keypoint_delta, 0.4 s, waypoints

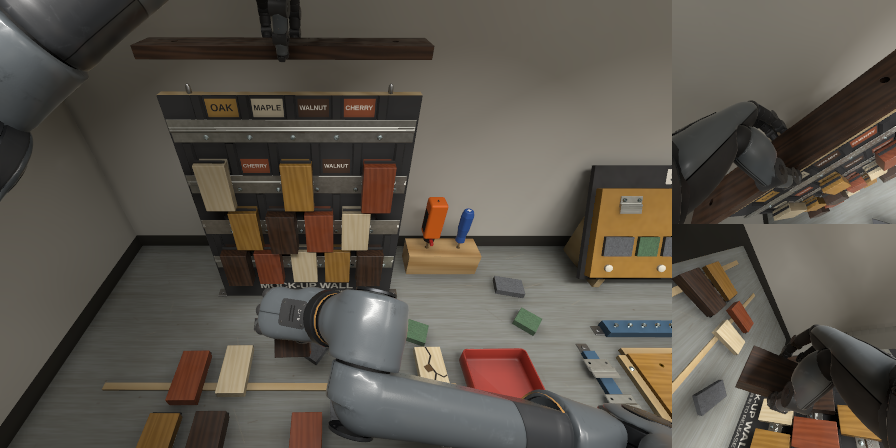R -72 448 294, -1 81 58, -99 -9 11, 33, tips 16 12 123, 26 78 125, 6 45 64, -14 42 57. L -74 98 525, 0 100 0, 0 0 -100, 52, tips 17 -11 123, 27 -80 125, 6 -80 125, -16 -80 121. Base. Head 0 40. Camera 677, 0 64 77, 100 0 0

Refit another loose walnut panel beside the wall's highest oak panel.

R543455531484412578514411571t503521497i498479496m500500500r500500500 L501499499499500516499500486t502473495i501515498m499510498r497503500 B500500500
